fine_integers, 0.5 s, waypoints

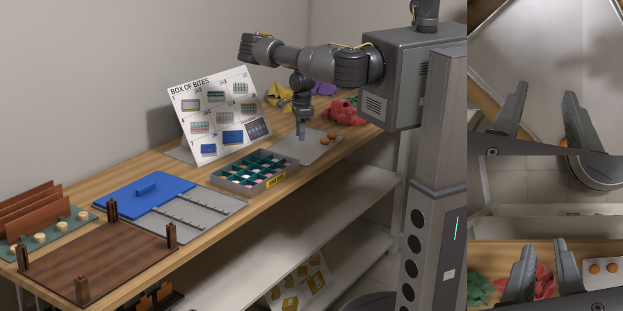R 381 -279 317, 1 0 -100, -62 78 0, 20. L 467 166 75, 0 0 -100, 94 -33 0, 37. Camera -1438 1388 991, 82 -41 -41, -45 -89 -1
38085,-27912,31723,-10337,29591,0,1992,46681,16605,7530,-25577,-18177,2,3694

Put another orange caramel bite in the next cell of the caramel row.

38092,-27950,31696,-10337,29591,22,1992,49299,4103,6240,-25609,-18213,-16,3694
